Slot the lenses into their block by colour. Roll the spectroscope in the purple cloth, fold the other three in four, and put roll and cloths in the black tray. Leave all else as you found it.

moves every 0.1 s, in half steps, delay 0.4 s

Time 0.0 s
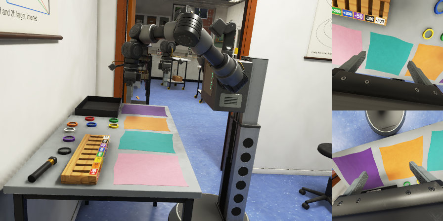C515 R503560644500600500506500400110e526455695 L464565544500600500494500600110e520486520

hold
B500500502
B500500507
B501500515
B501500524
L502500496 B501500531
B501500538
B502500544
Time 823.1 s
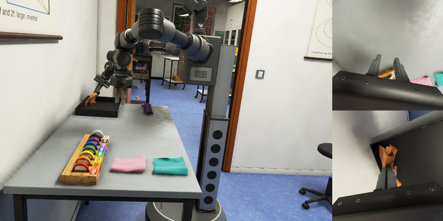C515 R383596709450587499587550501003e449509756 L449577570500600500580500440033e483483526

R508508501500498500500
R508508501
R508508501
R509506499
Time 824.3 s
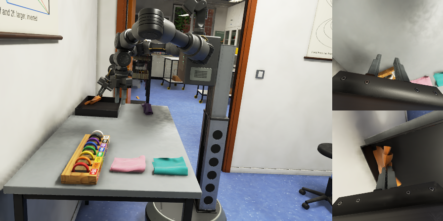C515 R389601709450587498587550504003e450512759 L449577570500600500580500440033e483483526

R510508502
R508508501
R508506501500498500500
R510506502
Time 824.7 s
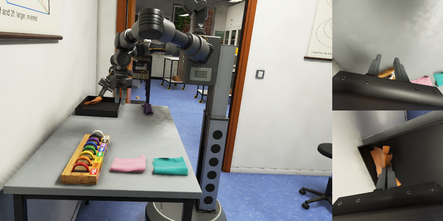C515 R391603709450587497587550505003e450512760 L449577570500600500580500440033e483483526

R510506502
R508506501
R509508499
R511508500
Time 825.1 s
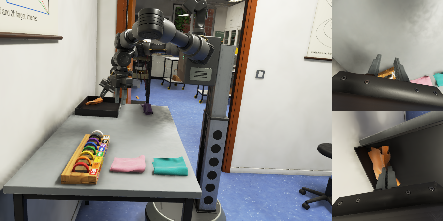C515 R393604710451587497587550506003e451513761 L449577570500600500580500440033e483483526

R510506502500498500500e501498507
R508506501e501500503
R509506499e501504503
R511506500e501502507
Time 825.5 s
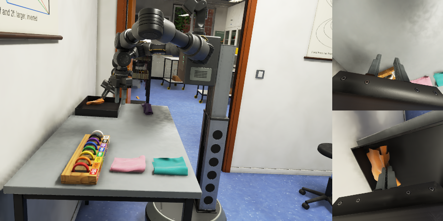C515 R395606710451587497587550506003e451514762 L449577570500600500580500440033e483483526

R510508502500498500500e503504503
R508508501e502504505
R509508499e501504507
R511506500e502504505
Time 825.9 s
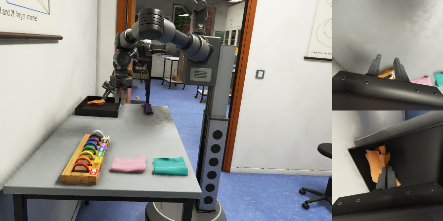C515 R397607710451587496587550506003e452515762 L449577570500600500580500440033e483483526

R511506500e501502507
R508506501e500500504
R508506501
R510506502500498500500
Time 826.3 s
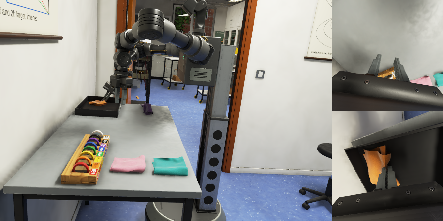C515 R399609710451587496587550507003e452516763 L449577570500600500580500440033e483483526

R510508502
R510508502
R510506502
R506504501
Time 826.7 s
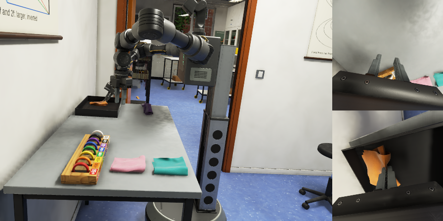C515 R401610710450587496586550507003e453516764 L449577570500600500580500440033e483483526

hold
hold
R500502500500500500510
R500502500500500500504
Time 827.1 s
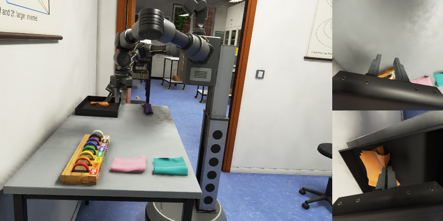C515 R403611711450587495586550508003e453517765 L449577570500600500580500440033e483483526

R500502500500500500507
hold
R501498498500500500505
hold
R503496499500500500504
